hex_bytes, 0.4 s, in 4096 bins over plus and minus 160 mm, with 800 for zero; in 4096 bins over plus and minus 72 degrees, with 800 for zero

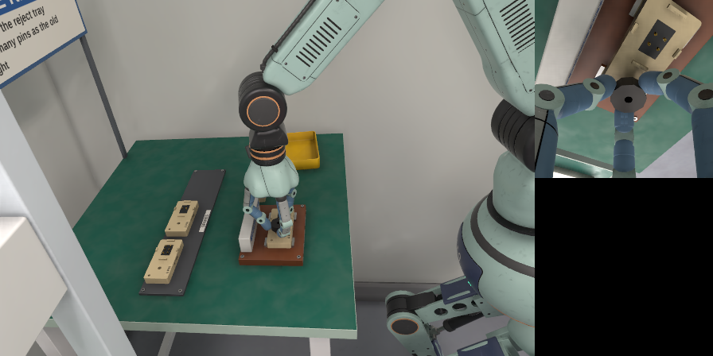R -37 519 584, 0 100 -1, 99 0 -12, 23, tips 0 -16 146, 19 12 146, -18 10 147. Base. Camera 1376, -6 58 82, 99 10 0

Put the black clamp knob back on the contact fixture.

7FE7FB819800800800F248008287E67D57E27E683A7E97D2800800800
